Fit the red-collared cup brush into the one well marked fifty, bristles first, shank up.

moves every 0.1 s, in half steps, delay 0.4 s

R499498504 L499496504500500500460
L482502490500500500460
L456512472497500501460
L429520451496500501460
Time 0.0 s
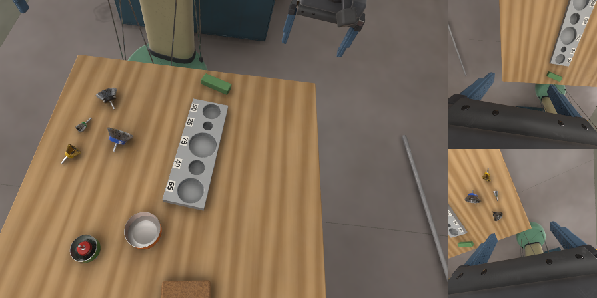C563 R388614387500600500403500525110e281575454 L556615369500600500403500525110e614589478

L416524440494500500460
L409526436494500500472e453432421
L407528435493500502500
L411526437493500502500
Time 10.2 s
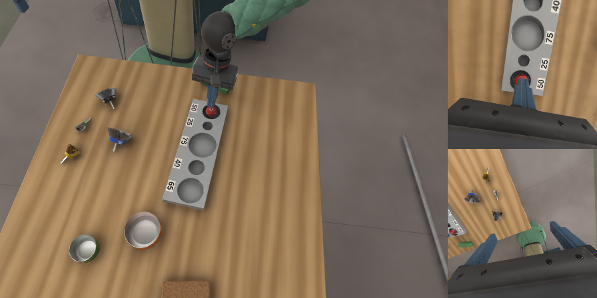C563 R388614388500600500403500525110e281575454 L503675371493596474403500525000e605590459

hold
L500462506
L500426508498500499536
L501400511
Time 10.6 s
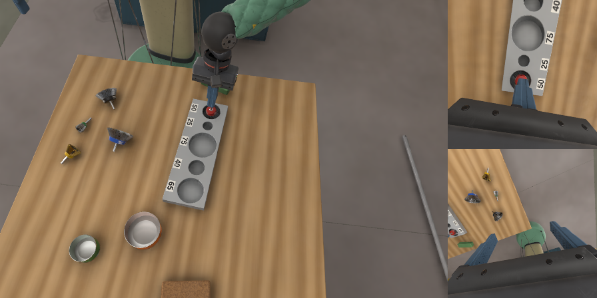C563 R388614387500600500403500525110e282575454 L503675371493597475403500525000e605590459

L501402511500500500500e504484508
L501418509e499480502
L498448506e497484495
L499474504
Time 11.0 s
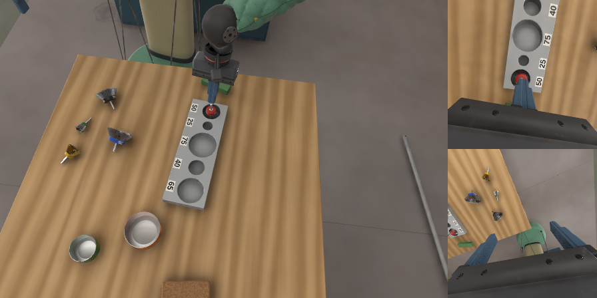C563 R388614387500600500403500525110e281575454 L503669372493596474403500525002e606590461

hold
hold
hold
hold
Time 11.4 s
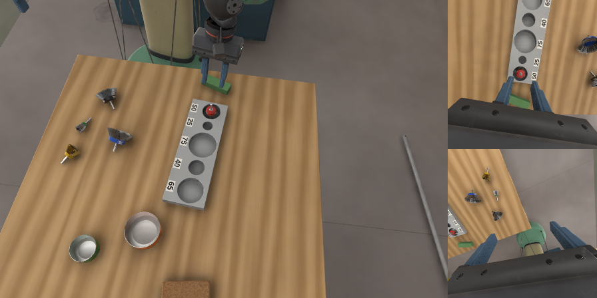C563 R388614388500600500403500525110e281575454 L504653373493596474403500525036e607588464

hold
hold
hold
hold
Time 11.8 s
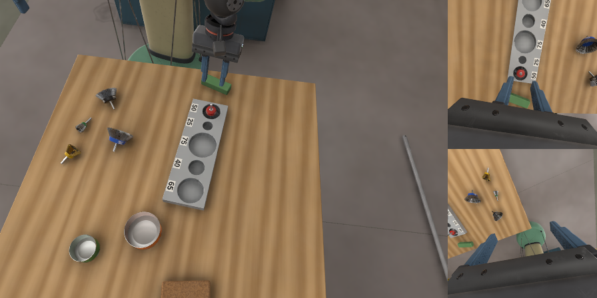C563 R388614387500600500403500525110e281575454 L504652373493596475403500525036e607587464

hold
hold
hold
hold
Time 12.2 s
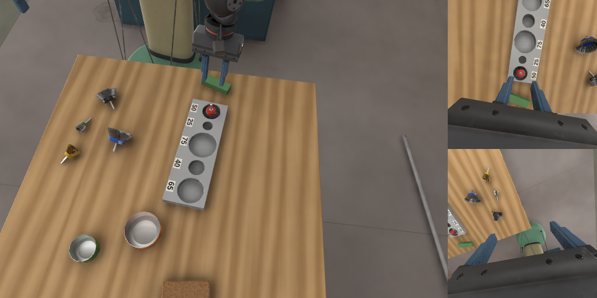C563 R388614387500600500403500525110e281575454 L504652373493596475403500525036e607587464

hold
hold
hold
hold
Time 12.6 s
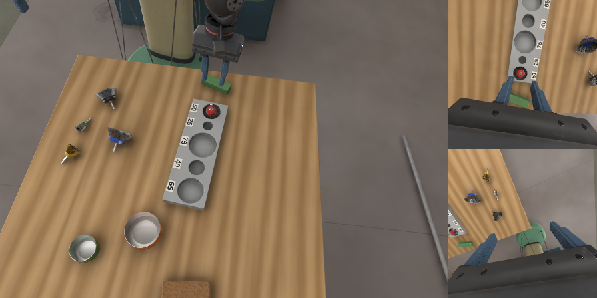C563 R388614387500600500403500525110e281575454 L504652373493596475403500525036e607587464

done
